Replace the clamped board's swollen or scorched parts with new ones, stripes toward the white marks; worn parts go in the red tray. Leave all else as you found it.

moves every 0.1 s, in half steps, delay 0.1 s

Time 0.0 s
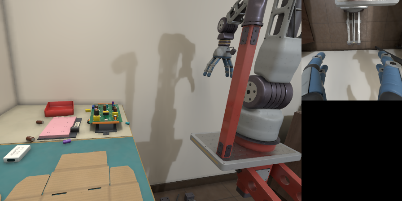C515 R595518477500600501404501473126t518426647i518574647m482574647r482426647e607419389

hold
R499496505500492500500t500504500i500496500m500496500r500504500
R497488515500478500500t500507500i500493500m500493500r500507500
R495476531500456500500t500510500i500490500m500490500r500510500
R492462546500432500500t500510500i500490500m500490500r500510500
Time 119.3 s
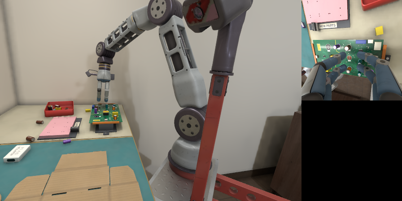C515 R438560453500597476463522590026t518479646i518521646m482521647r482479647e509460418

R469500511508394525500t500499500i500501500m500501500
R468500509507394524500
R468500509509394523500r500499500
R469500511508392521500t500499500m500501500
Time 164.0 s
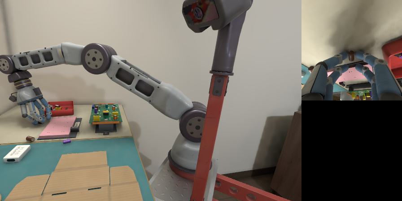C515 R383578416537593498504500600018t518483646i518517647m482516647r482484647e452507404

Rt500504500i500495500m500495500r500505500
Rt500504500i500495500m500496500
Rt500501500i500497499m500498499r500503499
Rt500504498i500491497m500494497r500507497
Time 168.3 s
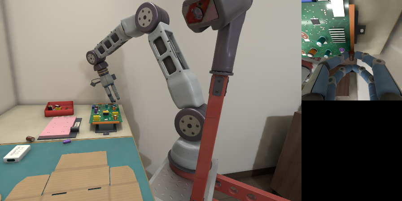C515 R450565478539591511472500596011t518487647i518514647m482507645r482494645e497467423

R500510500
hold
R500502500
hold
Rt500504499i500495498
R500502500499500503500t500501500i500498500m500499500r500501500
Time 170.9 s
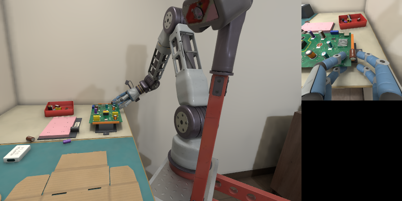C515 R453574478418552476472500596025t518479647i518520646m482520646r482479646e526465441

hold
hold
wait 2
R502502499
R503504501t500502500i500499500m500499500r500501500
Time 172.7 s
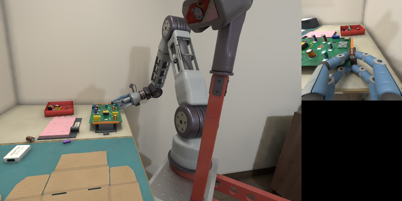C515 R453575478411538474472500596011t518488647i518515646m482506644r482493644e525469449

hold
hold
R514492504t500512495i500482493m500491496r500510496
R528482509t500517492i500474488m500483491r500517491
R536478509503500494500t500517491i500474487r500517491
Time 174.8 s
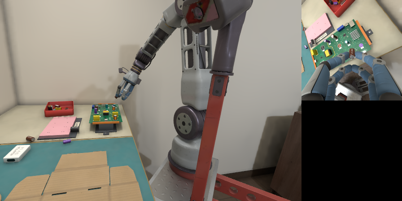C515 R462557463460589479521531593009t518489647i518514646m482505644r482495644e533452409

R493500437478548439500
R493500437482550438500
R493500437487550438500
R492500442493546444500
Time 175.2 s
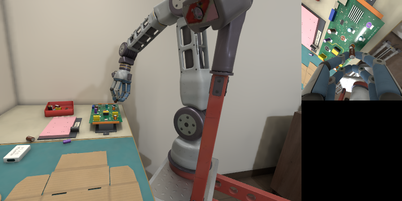C515 R461557449492596472563526573009t518489647i518514646m482505644r482495644e528453409

R494500455496536454500
R498506469498524469500
R499516482499514482500
R499516494
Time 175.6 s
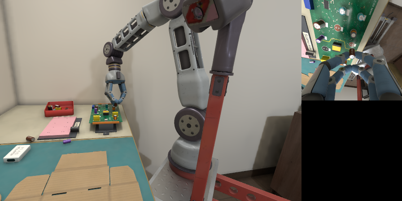C515 R461558439516593468585503552009t518489647i518514646m482505644r482495644e519455410

R499508498499502498500
hold
hold
hold
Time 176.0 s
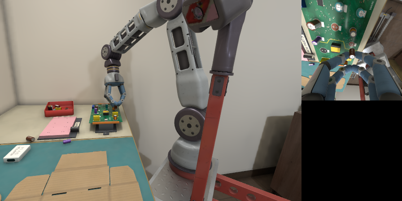C515 R461560438518593467587500550009t518489647i518514646m482505644r482495644e518456411

hold
R496510505500498500500
R493518509
R494520506503498501500
R497516502
R499512498
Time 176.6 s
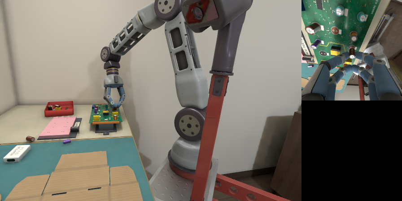C515 R460562439519593468586500551009t518489647i518514646m482505644r482495644e516457412

R501508497
hold
R502502499
hold
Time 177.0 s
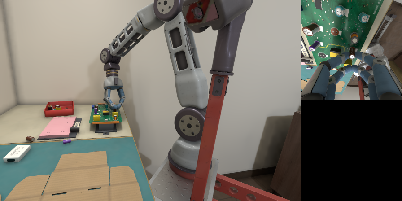C515 R460564439519593469586500551009t518489647i518514646m482505644r482495644e515457413

hold
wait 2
R503500501
R502502499
R502504499
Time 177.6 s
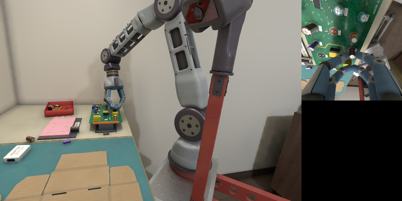C515 R460564439519593469586500551009t518489647i518514646m482505644r482495644e515457412

R501504497
hold
R502502499
R502504499
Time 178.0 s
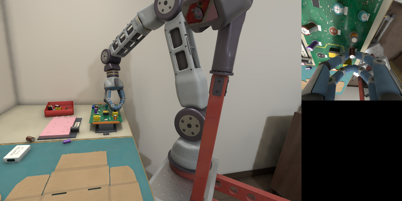C515 R460565438519593469586500551009t518489647i518514646m482505644r482495644e515457412

hold
hold
hold
R500504500
R502506499
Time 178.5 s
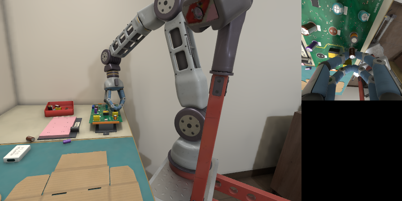C515 R460566438518593469586500551009t518489647i518514646m482505644r482495644e515457412

R502508499
R502510499
R501512497
R501512497
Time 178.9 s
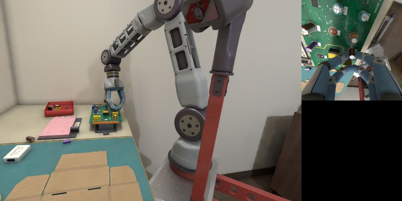C515 R460566438518593469586500551009t518489647i518514646m482505644r482495644e515457412

hold
R503512498
R503512498497500499500
hold
hold
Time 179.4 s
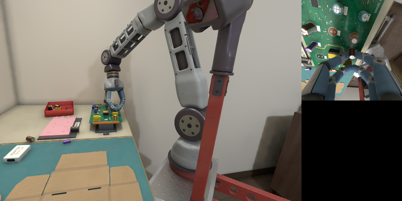C515 R460566438518593469586501551009t518489646i518514646m482505644r482495644e515457412

R502504499
R500498500
R500498500
R500498500
hold
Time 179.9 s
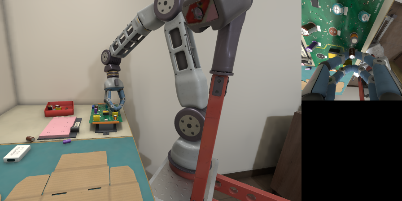C515 R460566438518593468586500551009t518489647i518514646m482505644r482495644e515457413

hold
Rt500509496i500487495m500491496r500509496
Rt499500500i500499500m500499500r500501500
Rt500499500i500501500m500501500r500499500
hold
Rt500500499i500500499m500501499r500499499
Rt500499500i500501500
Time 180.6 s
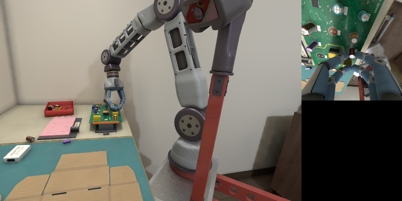C515 R460566438518593468586500551014t518486647i518516647m482507645r482493644e515457413

Rt500495500i500504500m500505500r500495500
Rt500493500i500507500m500509502r500491502
Rt500495500i500505500m500510502r500490502
Ri500502500m500508502
Ri500499500m500505501
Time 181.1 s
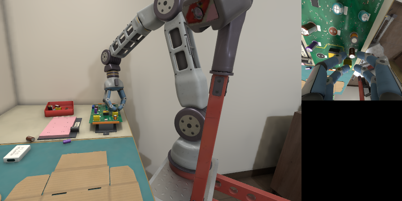C515 R460566438518593468586500551025t518480647i518521646m482514645r482485645e515457413

Ri500498500r500498501
R500490500r500498501
R500472500
R500464500
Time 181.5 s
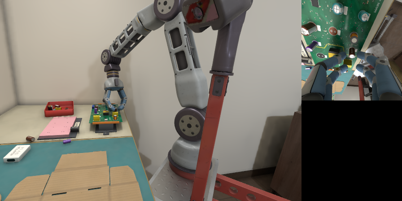C515 R460565438518593468586500551024t518480647i518520646m482519646r482481646e515457413

R500470500t500501500
R493482492500498500500
R479490480502492499500
R458494460504484500500
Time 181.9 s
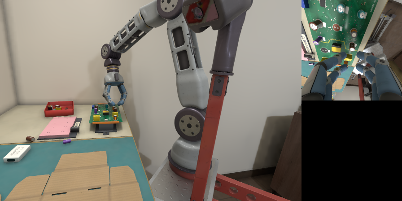C515 R460559438518593468586500551023t518481647i518520646m482519646r482481647e518456411

R435498436504476500500
R418500420504472500500t500499500m500501500
R409500412504468500500
R406500411504466500500
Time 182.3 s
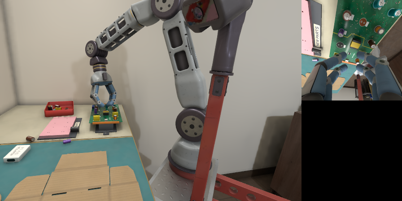C515 R447558426524594475577498564023t518481647i518520646m482519646r482481647e511457407

R405500410503466498500
R405500410503468498500i500501500m500501500r500499500
R405500410502468496500
R407500409502466496500
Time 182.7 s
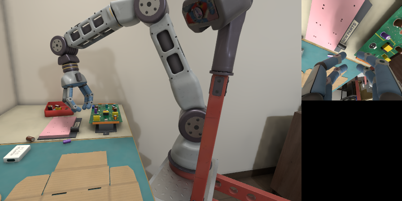C515 R427558407530594485558494581024t518480647i518520646m482520646r482481647e495463401

R407502409500466496500
R414504416500470496500t500499500r500499500
R424510429500474496500
R443522446500480496500
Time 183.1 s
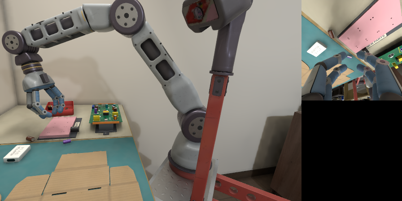C515 R408558388536593494537491593025t518480647i518521646m482520646r482480647e477475392

R463544464501488497500
R480550482500494500500
R491542493
R500528500
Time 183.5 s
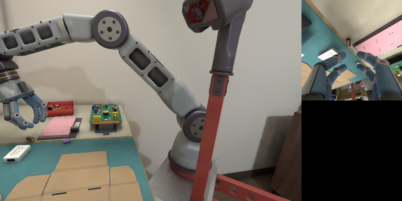C515 R399566379539592499526490596026t518479647i518521646m482520646r482479647e467485386

R501514502500500500500
hold
hold
R500498500
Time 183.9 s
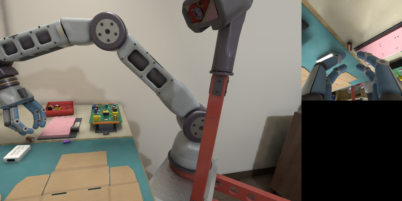C515 R399569379539592499526490596026t518479647i518521646m482520646r482479647e466486386

hold
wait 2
R497508499492504502500
R496518500486506504500
R494528501486506504500
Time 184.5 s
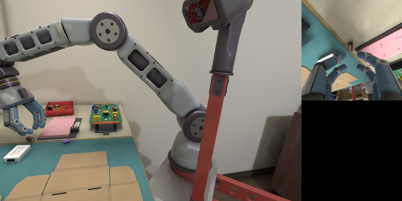C515 R399570379538592495528494596026t518479647i518521646m482520646r482479647e466486387

R496532500490504503500
R498530501
R500524500
R500514500
